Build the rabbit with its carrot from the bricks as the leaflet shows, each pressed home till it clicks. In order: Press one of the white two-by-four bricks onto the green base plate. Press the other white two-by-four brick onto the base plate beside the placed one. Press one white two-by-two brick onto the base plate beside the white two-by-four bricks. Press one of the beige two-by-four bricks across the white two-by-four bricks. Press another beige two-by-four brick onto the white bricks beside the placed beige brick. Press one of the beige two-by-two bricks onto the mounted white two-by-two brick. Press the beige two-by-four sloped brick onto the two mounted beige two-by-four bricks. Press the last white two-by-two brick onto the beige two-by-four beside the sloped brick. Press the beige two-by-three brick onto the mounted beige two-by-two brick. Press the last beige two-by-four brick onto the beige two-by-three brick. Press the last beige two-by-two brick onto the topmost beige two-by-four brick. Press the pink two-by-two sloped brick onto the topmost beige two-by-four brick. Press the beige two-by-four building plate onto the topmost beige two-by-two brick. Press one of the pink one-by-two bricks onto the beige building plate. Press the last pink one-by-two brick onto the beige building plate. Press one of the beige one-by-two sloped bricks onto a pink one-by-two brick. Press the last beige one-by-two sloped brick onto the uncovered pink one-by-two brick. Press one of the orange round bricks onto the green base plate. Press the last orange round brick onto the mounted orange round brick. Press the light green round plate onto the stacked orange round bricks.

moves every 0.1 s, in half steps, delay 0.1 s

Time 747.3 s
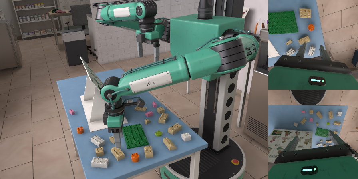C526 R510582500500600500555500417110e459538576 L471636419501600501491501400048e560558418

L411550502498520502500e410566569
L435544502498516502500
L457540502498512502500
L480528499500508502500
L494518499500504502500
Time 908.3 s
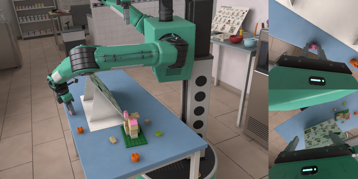C526 R486546550500600500510500400110e451511632 L402655520514598511563500422030e450561450

L502436500500506500500
L504422501500514500500e509462495
L504408501500522500500e510454498
L510394500500524500500e513452496
L518386499500524500500e520446491
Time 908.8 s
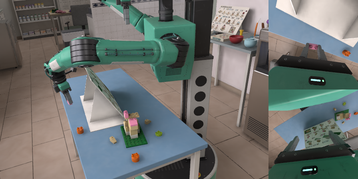C526 R486546550500600500510500400110e451511632 L403635520515598510553500415030e453550448

L531384499500524500500e522446489
L540386500500524500500e526448486
L549388499500524498500e526450488
L549388497500524498500e528452486
L553392500500524500500e530454486
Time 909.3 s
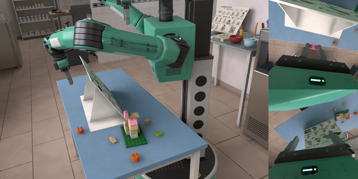C526 R486546550500600500510500400110e451511632 L414602519517598506531501405030e461535444

L557396501500524500500e530456488
L559406499500524498500e528462488
L557418499500524498500e526468490
L549438499498520500500
L538452500498514500500
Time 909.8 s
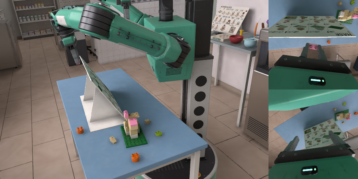C526 R486546550500600500510500400110e451511632 L427581519517598503512501401030e469525440

L526468502500508498500
L514480500500504498500
L506492501500502500500
hold
hold
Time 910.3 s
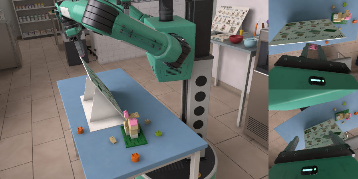C526 R486546550500600500510500400110e451511632 L431575519518598501506500400030e471523440

hold
L502498500
B500500501
B498502508
B495504521
B491508537
B487510551
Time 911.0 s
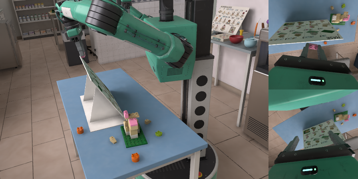C526 R490546544500600500517500402110e449511625 L437575508518598502514500401030e480523434

B484513561
B483514568
B482514572
B482514573
B483513569
